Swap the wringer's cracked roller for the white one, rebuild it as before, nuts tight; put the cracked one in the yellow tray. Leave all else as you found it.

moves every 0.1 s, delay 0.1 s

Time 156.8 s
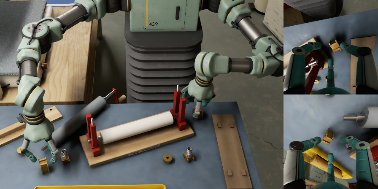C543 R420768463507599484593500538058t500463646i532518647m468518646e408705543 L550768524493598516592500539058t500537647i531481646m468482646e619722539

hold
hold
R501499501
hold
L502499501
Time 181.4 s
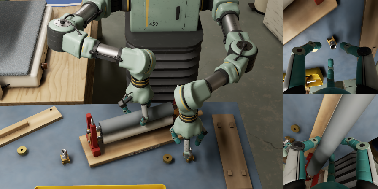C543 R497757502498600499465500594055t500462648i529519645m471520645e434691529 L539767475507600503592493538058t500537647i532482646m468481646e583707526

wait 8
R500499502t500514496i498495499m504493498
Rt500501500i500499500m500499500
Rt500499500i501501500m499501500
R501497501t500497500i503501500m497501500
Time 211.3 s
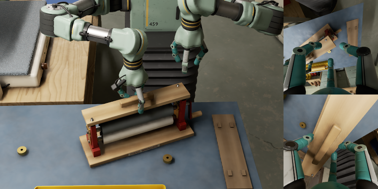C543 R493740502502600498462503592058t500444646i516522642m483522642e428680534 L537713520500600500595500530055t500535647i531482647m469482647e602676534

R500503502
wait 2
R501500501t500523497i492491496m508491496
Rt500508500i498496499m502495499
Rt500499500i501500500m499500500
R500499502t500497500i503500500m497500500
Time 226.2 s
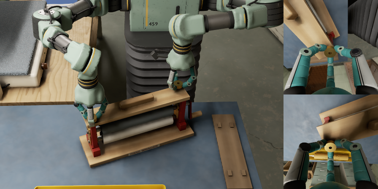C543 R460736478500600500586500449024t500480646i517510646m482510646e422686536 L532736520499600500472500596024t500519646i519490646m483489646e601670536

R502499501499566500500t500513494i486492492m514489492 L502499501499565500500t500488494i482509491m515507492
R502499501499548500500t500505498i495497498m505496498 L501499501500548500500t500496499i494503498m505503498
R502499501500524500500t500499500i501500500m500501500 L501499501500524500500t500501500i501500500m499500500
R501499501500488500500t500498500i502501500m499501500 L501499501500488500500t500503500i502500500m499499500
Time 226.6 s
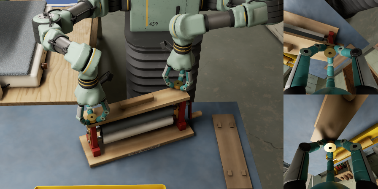C543 R460736478500600500533500406026t500479647i517510646m481510646e421689536 L532736520499600500540500592026t500519646i519489646m482489646e600668536

R501499502500458500500t500497500i503502500m498502500 L501499501500458500500t500503500i503499500m498498500
R501499502500439500500t500496500i504502500m497502500 L501499501500439500500t500504500i503498500m497498500
R501498502500432500500t500493500i506503501m494504500 L501499501500432500500t500508500i505496500m494497500e500510496
R501498501500431500500 L501499502500431500500t500508500
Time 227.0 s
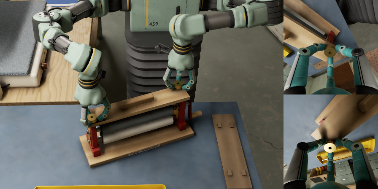C543 R460736478500600500572500430034t500475647i521512646m478512646e421688536 L532736520500600500495500600033t500524647i523488647m479487646e600669536

R501498501500430500500m497502500 L501499502500430500500t500505500i502498500
R501498501500430500500t500499500i502501500 L501499502500430500500
R501498502500430500500t500501500 L501499501500430500500
R501498502500431500500 L501499501500431500500
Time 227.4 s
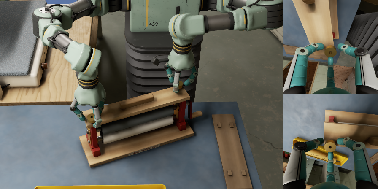C543 R460736477500600500600500506043t500470647i525514647m474514646e422684537 L532736520500600500423500564043t500530647i526485647m475485646e600672535

R501499502500431500500 L501499501500431501500
R501499501500431500500 L501498502500430501500
R501498501500430500500 L501499502500430500500
R501498501500430500500 L501499502500430500500
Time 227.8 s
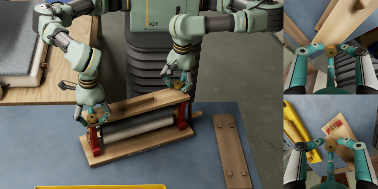C543 R460736478500600500564500577042t500471647i525514646m474514646e422681537 L532736520499600500401499487043t500530647i526485647m475485646e601674534

R500498502500430500500 L501499501500431500500e499514495
R500498502500430500500 L501499501500431500500
R501499502500430500500 L500499501500430500500
R501499501500430500500 L500499501500430500500
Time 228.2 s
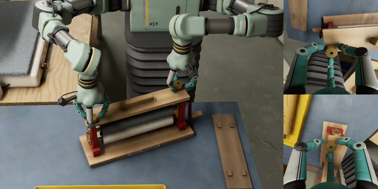C543 R460736478500600500486500599042t500471647i525514646m474514646e422679538 L532736520500600500442500418043t500530647i526485647m475485646e601678533

R501499502500431500500 L500499502500430500500
R501498501500431500500 L501499502500431500500
R501498502500431500500 L501499502500431500500
R501498502500430500500 L501499501500430500500
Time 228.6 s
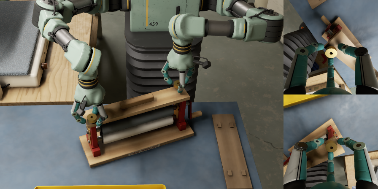C543 R460736478500600500418500557042t500471647i525514646m474514646e423677538 L532736520500600500521500402043t500530647i526485647m475485646e601682532

R501498502500430500500 L501499501500430501500
R501498501500430500500 L501499501500430501500
R501499501500431500500 L501499502500431501500e499520496
R501499501500431500500 L501499501501431500500
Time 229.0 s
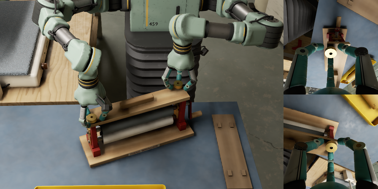C543 R460736478500600500402500478042t500471647i525514646m474514646e423675538 L532736520499600500587500450043t500530647i526485647m475485646e601687531

R501499502501430500500t500505500i497498500m503498500 L501499502501431500500t500496500i496502500m503502500
R501498502501430500500t500506500i496498500m509495500 L501499501501430500500t500489500m508505500
R501498502500434500500t500506500i496498500 L501499502500433500500t500493500i496502500
R501498501500451500500t500506500i496498500m504498500 L501499501500451500500t500495500i496503500m504503500
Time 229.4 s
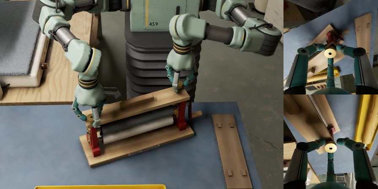C543 R460736478500600501450500413034t500475647i523513647m478512647e424674539 L532736520499600500596500529034t500524647i523487647m479487647e600693529

R501499502500472500500i496498500m499501500 L500499502500472500500t500497500i496503500m499500500
R501499502500489500500t500501500i496498500 Li496503500
Rt500504498i496498498m507497497 Lt500495498i495503497m507504497
R500499501t500511495i489494494m516491493 L501499501t500492496i490505495m513508495
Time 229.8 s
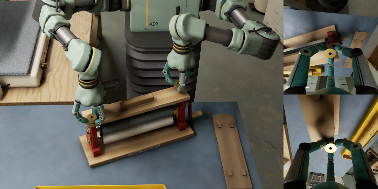C543 R460736478500600500482500402029t500479647i518511647m478512647e424673539 L532736520499600500580500560029t500521647i519489647m479488647e599696529

Rt500513494i487492493m518490492 Li491505495m512507495
Rt500513494 Lt500492496i490505495m512507495
R501498501500504500500t500514494i487493493m517490491 L501498501500504500500t500488494i486507492m516509492
R501498501500523500500t500515493i485493492m518489490 L501498501500523500500t500486493i483509491m518510490
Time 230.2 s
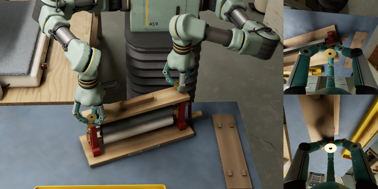C543 R460736478500600500482500402025t500480646i517509645m481511646e424673539 L532736520500600500580500560025t500520646i519490646m482489646e599696529

R501498501500545500500m519489490 L501498501499545500500
R501498501499562500500t500516492i483493491m519487489 L501498501499562500500t500487494
R501498501499568501500t500514493i484494492m518487490 L501498501499568500500
R501498501499569501500t500516492i481493490m520486488 L501498501500569500500t500486493i483510490m520511489
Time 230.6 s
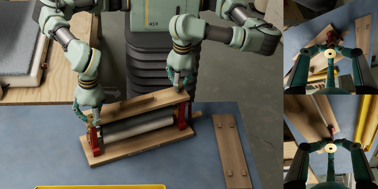C543 R460736478500600500436500423024t500481646i517508645m482512646e424674539 L532736520500600500599500513025t500519646i518490645m482490646e600693529

R501498501500570500500t500518491i479491488m523484486 L501498501500569500500t500484492i480511489m522512488
R501498501500570500500t500520490i477490486m525483484 L501498501500570500500t500482490i478512486m525514485e501486503
R501497502500570500500 L501498502500570500500t500481490i477513486m526514484
R501497502499570500500m525482484 L501497502500570500500
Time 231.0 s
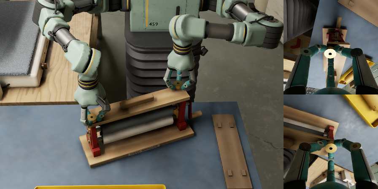C543 R460736477500600501400500495024t500481646i517508645m482512646e424675538 L532736520500600500577500436024t500519645i518491645m482490646e601687531

R501497502499570500500 L501497502500569500500
R501497503499570500500 L501497503499570500500
R502497503500569501500 L502498503499570500500
R502498503500569501500 L502498503499570500500
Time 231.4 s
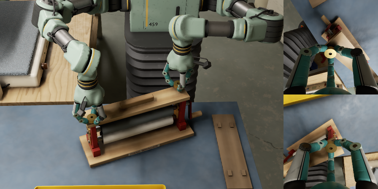C543 R460736477500600500429500570024t500481646i517509645m482512646e423677538 L532736519500600500505500400024t500519645i518491645m482490646e601682532

R502498503500570500500 L502498503500569500500
R503498503499570500500i476491486m524481483e502510495 L502497503500569500500
R503497502500570500500 L502498503500570500500
R503497502500570501500 L503498503499570500500
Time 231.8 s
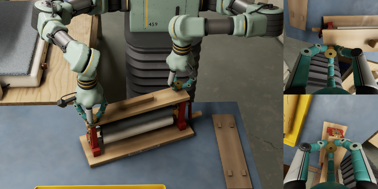C543 R459736477500600500503500600023t500481646i517508645m482511646e422678538 L531736519499600500430500429024t500519646i518492645m482490646e601678533

R503498502500570500500 L503498503499570500500i477510487
R504498502500570501500 L503498502499570500500
R504498502499569500500 L503498502500570499500e498495501
R504498501500569501500 L503498502500570500500
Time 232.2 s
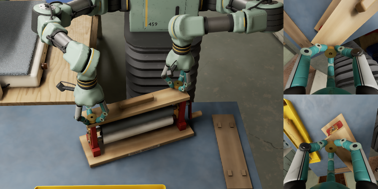C543 R459736478500600500576500565024t500481646i517508645m482511646e422681537 L531736520499600500400499504024t500519646i518492645m482490646e601674534

R504498501500569500500i475492487m523481484 L504498502500569500500
R503498500500570500500 L504498501500569500500
R503498500499570500500 L504498501499569500500m524515484
R503498500499570501500 L503498501499570500500
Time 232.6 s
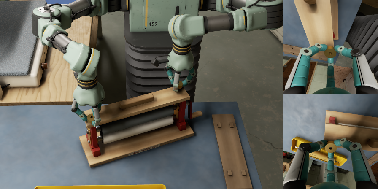C543 R459736478500600500599500489024t500481646i517508645m482511646e422684537 L531736520500600500435499576024t500519646i519492645m483490646e601672535

R503498500500570501500 L503498501499570500500
R503498500500570500500e504514494 L503498501500570500500
R502498499499566500500t501516493i482493491m519486489 L503498500500566500500t500485493i481507490m518512489
R502498500499548500500t500506498i494498498m507495497 L503498500500548500500t500495498i493503497m507504497
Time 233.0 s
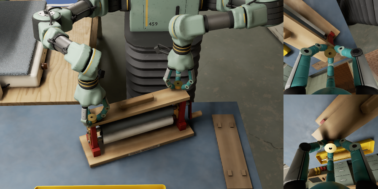C543 R460736478500600501559501419024t500480646i516508645m481510646e422687536 L532736520499600500512500599024t500519646i519492646m483490646e600670536

R501498500499524500500t500499500i501501500m500501500 L502498501499524500500t500501500i501500500m499500500
R501498500500488500500t500499499i502502500m499502500 L502498501499488500500t500502500i502500500m498499500
R501499500500458500500t500498499i503502499m498502499 L502498501500458500500t500503500i502499500m497499500
R501499501500439500500t500497500i503503500m497502500 L502499501501439500500t500504500i502498500m497498500
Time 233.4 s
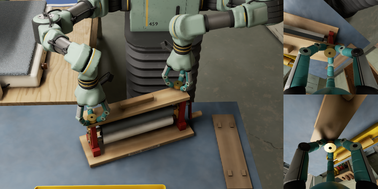C543 R460736478500600500541500409029t500477647i518509645m480511647e421689536 L532736520499600500532501595029t500522646i522491646m481489646e600669536

R501499501500432500500t500494500i506504501m494503500 L501499501501432500500t500507500i504495500m495497500
R501498502500431500500t500494499i505504501m496502500 L501499501500431500500i503494500m495497500
R501498502500430500500t500496500i504503501m497502500 L501499501500430500500i502496500
R501498502500430500500 L501499502500430500500
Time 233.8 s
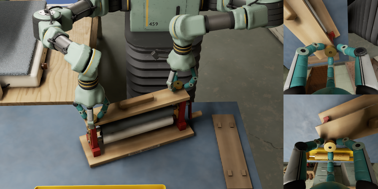C543 R460736477500600500594500465040t500471646i524513646m475514646e422686536 L532736520500600500455500590041t500528646i525486646m476486646e601670536

R501498502500430500500 L501499502500430500500
R501498501500430500500i501501500 L501499501500430500500
R501498501500431500500 L501499501500430500500e499513495
R501499502500431500500 L501499501500431500500
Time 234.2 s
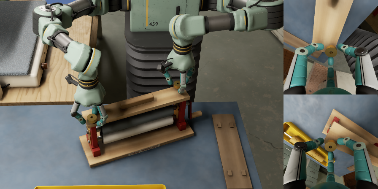C543 R460736477500600500589500545043t500470647i525514646m475515646e422683537 L532736520500600500404500527042t500529646i526485646m475485646e601672535

R501499502500431500500 L501498502500431500500
R501499502500430500500 L501499502500431500500
R501498502500430500500 L500499502500430500500
R501498501500430500500 L500499502500430500500
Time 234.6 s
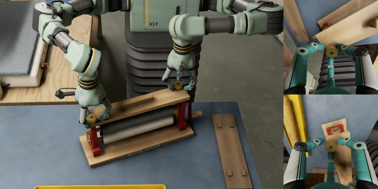C543 R460736477500600500527500596043t500470647i525514646m474515646e422680537 L532736520500600500414500448042t500529646i526485646m475485646e601676534

R501498501500430500500 L501499501500430500500
R500499501500430500500 L501499501500430500500
R501498502500431500500 L501499501500430500500
R501498502500431500500 L501499501500431500500
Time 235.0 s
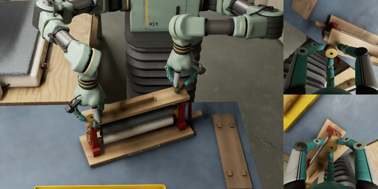C543 R460736477500600500447500585043t500470647i525515646m474515646e423678538 L532736520500600500481500402042t500529646i526485646m475485646e601680533

R501498502500431500500 L501498501500431500500
R501499502500430500500 L501499502500431500500
R501499501500430500500 L500499502500430500500
R501498501500430500500 L500499502500430500500e497519495
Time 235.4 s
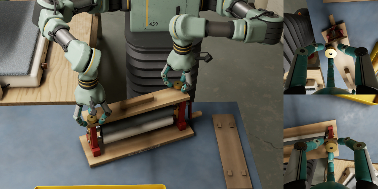C543 R460736477500600500402500519043t500470647i525515646m474515646e423676538 L532736520500600500559500419042t500529646i526485646m475485646e601684531

R501498501500430500500 L501499501500430500500
R501498502500430500500 L501499501500430501500
R501499502501430500500t500505500i497499501m503498501 L501499501500431500500t500497500i497502500m503502500
R500499502501431500500i491495501m509495501 L501499501500431500500t500493500i494504500m506504500
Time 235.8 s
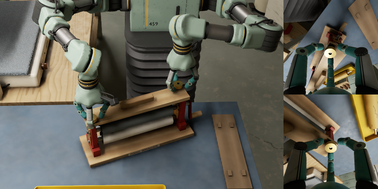C543 R460736477500600500420500440043t500470647i525515646m475515646e424674539 L532736520500600500599500489042t500529646i526485646m475485646e600690530

R501498501500434500500t500505500i492495500m508495500 L501499501500434500500t500496499i493504498m506504498
R501498501500452500500t500505500i495497500 L501499501500451500500t500499500i498501500m501501500
R501498502500472500500t500505500i497498499m502499499 L500499502500472500500t500497501i499500501m503502501
R501499502500489500500t500503499i496498498m507497498 L501499501500489500500t500498501i501498501m502501501
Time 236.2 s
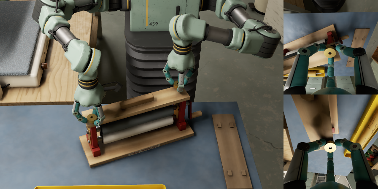C543 R460736477500600500477500403029t500477647i518511647m480510647e424673539 L532736520500600500583500556032t500524646i522489646m479488646e599695529

Rt500508496i488493494m515493493 L501499501t500496500
Rt500513493i481489489m522489488 Lt500496498i493504497m506503497
Rt500514493 Lt500489495i483510492m515509492
Rt500513494m521491489 Lt500484492i476514487m522513487
R502497501500504500500 L502498502500504500500t500488495i482510491m517510491
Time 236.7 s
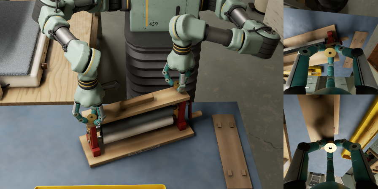C543 R460737477500600500483500402025t500479646i517510646m481508646e424673539 L532736520500600500580500560027t500520646i520488646m482489646e599695529

R502497502500523500500 L502498502500523500500t500488494
R502497502500545500500 L502498503500545500500i484510491
R503497502500562500500t500515493i479489488m523490487 L502498503499562500500t500486493i482513489m519511489
R503497502500568501500t500517492i477487486m525488485 L502498503499569500500t500484492i480514487m522512487
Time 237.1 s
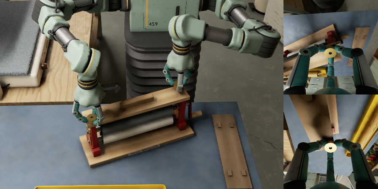C543 R460737477500600500462500408025t500479646i517509646m482509646e424674539 L532736520500600500591500542025t500519645i518488646m482490646e599694529

R503497502499570501500t500519491i474486484m528487483 L503498503500570500500t500482491i478516486m524513485
R503497502499570501500 L503498503500570500500
R503497502499570500500t500518491 L503498503500570500500e502488503
R503497502499570500500i474485483 L503498503500570500500m525513485
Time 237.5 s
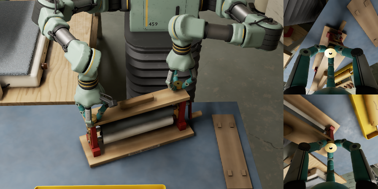C543 R460737478499600500407500464024t500480646i517510646m482509646e424675538 L532736520500600500593500463024t500519645i517488645m482491646e601688530

R503497502499570500500 L503498503500570500500
R503497502500570500500 L503498503500570500500
R503497502500570500500 L503498503500570500500
R503497502500570500500 L503498503500570500500
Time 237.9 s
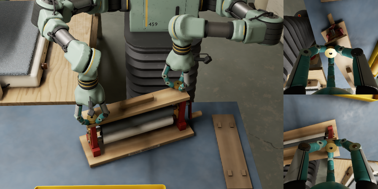C543 R460737478500600500411500545024t500480645i517510646m482510646e423676538 L531736520500600500535500406024t500520645i517489645m482491646e601683532

R503497502499569500500 L503498502500570500500i480516487
R503497502499569500500 L503498502500570500500
R503497502499570500500 L503498502499570500500
R503497501500570500500i472487483m525486484 L503499502499570500500
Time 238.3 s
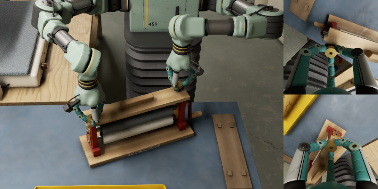C543 R460737478500600500472500596024t500480646i518509646m483510646e422678538 L531737520499600500455500411024t500520645i517489645m482491646e602679533

R503497501500570500500 L503498502499570500500
R503497502500570500500e502512495 L503498502500570500500
R503497502500570500500 L503498502500570500500
R503497502500570500500 L503499502500570500500
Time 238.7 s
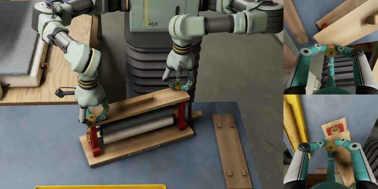C543 R460737477500600500552500585024t500480646i518509646m483509646e422680537 L532737520499600500404499473024t500520646i518490646m483491645e601675534

R503497502500569500500 L502499502499570500500
R503497502499569501500 L502499502499570500500t499481490m522512486
R503497502499570501500i471488482 L502498502499570500500
R503497502500570500500 L502499502500570500500
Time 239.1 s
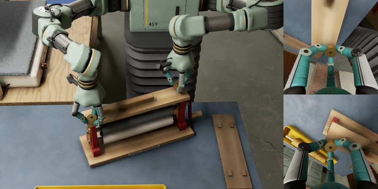C543 R460737477500600500598500520024t500479646i518509646m483509646e422683537 L532737520499600500415499552024t500520646i519490646m484491645e601672535

R503497502500570500500 L502498502500570500500
R503497502500569500500 L502499502500570500500i477515486m521514486
R503497502499569500500 L502499502499570500500
R503497502499566500500t500514493i479491488m521491489 L502498503499566500500t500486493i482512490m516511490
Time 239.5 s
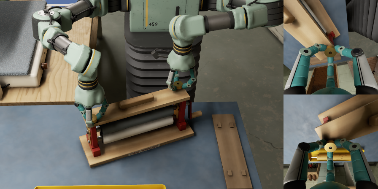C543 R460737477500600501581501441024t500479646i517509646m482508646e422686536 L532737520499600500481500598024t500520645i519490646m484490645e601669536

R503497502499549500500t500505498i493497497m508497497 L502498503500549500500t500495498i494504497m506504497
R503497502500525500500t500499500i501500500m500501500 L502498503500524500500t500501500i501500500m500499500
R503497502500488500500t500498500i502501500m499501500 L502499503500488500500t500503500i502500500m499499500
R503498502500458500500t500497500i503502500m498501500 L502499502500458500500t500504500i503500500m498499500
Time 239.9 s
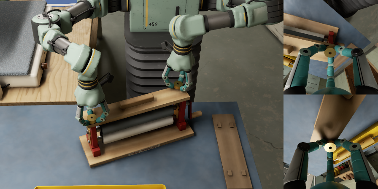C543 R460737477500600500531500405026t500477646i518509646m481509647e421689536 L532737520499600500542500591027t500520645i520488646m482489646e601668537

R502498502500438500500t500497500i504502500m498502499 L501499502500439500500t500505500i503500499m497499499
R501499502500432500500t500494500i506504500m496505499 L501499501500432500500t500505501i504498500m494498500e499511495
R501499501500431500500t500496500i505504500m496505499 L501499501500430500500t500505501i503497500
R501499501500430500500i504503500 L501499501501430500500
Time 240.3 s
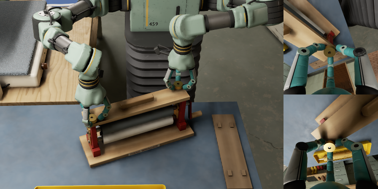C543 R460736478500600500579500438035t500473646i521512646m478511646e421686536 L532737520500600500485500599035t500525645i524488646m479487645e600669536

R501498501500430500500 L501499501500430500500
R501498502500430500500 L501499501500430500500
R501498502500431500500 L501499502500430500500t500501500
R501498502500430500500 L501499502500430501500
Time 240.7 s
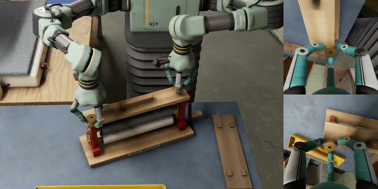C543 R460736478500600500599500516043t500471646i525515646m474515646e422683537 L532737520500600500417500556042t500529646i526485646m475486646e601672535

R501499501500430500500 L500498501500431501500
R500498501500430500500 L501499501500431500500
R501499501500431500500 L501499501500431500500
R501499502500431500500 L501499501500430500500
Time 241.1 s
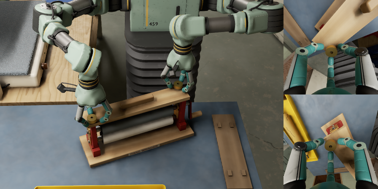C543 R460736478500600500555500584043t500471646i525515646m474515646e422681537 L532737520499600500403499477042t500529646i526485646m475486646e601675534

R501498502500431500500 L500499502500430500500
R501498502500430500500 L501499502500430500500
R501498502500430500500 L501499502500431500500
R501498501500430500500 L501499501500431500500
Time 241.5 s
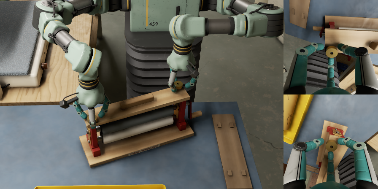C543 R460736478500600501476499597043t500471646i525515646m474515646e423678538 L532737520500600500452500412042t500529646i526485646m475486646e601678533

R501498501500430500500 L501499501500430500500
R501499502500431500500 L500499501500430500500e499517495
R500499502500431500500 L501499502501430500500
R501499502500430500500 L500499502500431501500
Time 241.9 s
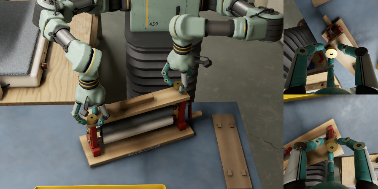C543 R460736478499600500412499548043t500471646i525515646m474515646e423676538 L532737520500600500532500405042t500529646i526485646m475486646e601682532

R500498501500430500500 L501499501500430500500
R501498501500430500500 L501499501500430500500
R501498501501431500500 L501499501501430500500
R501499502501431500500t500503500i497498500m503499500 L501499502500431500500t500497500i497502500m502501500
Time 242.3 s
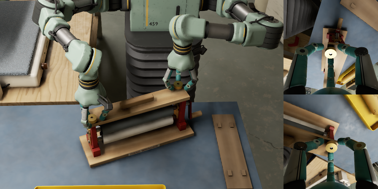C543 R460736478499600500405499468043t500471646i525515646m474515646e424675538 L532737520500600500591500459042t500529646i526485646m475486646e601688530

R501499502501430500500t500510500i492495500m509495500 L501499502500431500500t500492500i493504500m505503500
R501498502500434499500t500504499i494496498m506497498 L501499501500434500500t500495499i493504498m506504498
R501498501500451500500t500501500i499499500m501499500 L501499501500451500500t500499500i498501500m501501500
R501498501500472500500t500501500i499500500m502500500 L501499501500472500500t500496501m499499501
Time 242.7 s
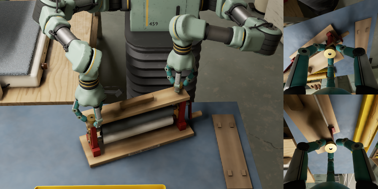C543 R460736478499600500459500409031t500477646i520511646m478512646e424673539 L532737520500600500592500538032t500524646i521488646m479488646e600693529

R501498501500489500500t500510497i490494496m513494495 L501499502500489500500t500497501
Rt500518493i479488489m522488489 Lt500496501
R501499502t500517492i479488488m523487487 Lt500494497i491505497m509505497
Rt500513494i485492492m517490491 Lt500487494i481511491m519511491
